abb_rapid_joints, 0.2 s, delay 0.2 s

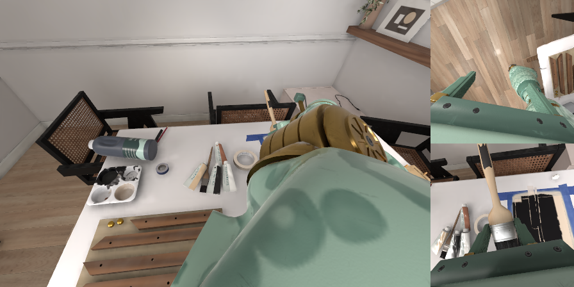R joints -49 12 73 134 75 -82 37, 131 -602 931, 42 -44 -80, -72 -69 1, 50. L joints 7 135 0 104 163 -94 38, 386 433 1182, 0 0 -100, 0 -100 0, 110. Torso joints 325. Base. Head -62 45. Camera 109 -71 1363, 33 -62 -71, -88 -47 0
T_ROB_R: MoveAbsJ [-49.0,12.3,72.7,133.7,75.0,-82.5,36.7], vmax, fine, tool0;
T_ROB_R: g_MoveTo 50.1;
T_ROB_L: MoveAbsJ [6.6,135.5,-0.4,104.2,162.6,-94.2,38.1], vmax, fine, tool0;
T_ROB_L: g_MoveTo 110.0;
Set_torso [325.0];
Set_base [0.0,0.0,0.0];
Set_head [-61.7,45.4];

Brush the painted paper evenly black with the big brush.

T_ROB_R: MoveAbsJ [-49.1,12.2,72.8,133.9,75.1,-82.4,36.6], vmax, fine, tool0;
T_ROB_R: g_MoveTo 40.3;
T_ROB_L: MoveAbsJ [6.8,135.3,-0.6,104.3,162.6,-94.3,38.1], vmax, fine, tool0;
Set_base [-45.2,-17.9,-3.8];
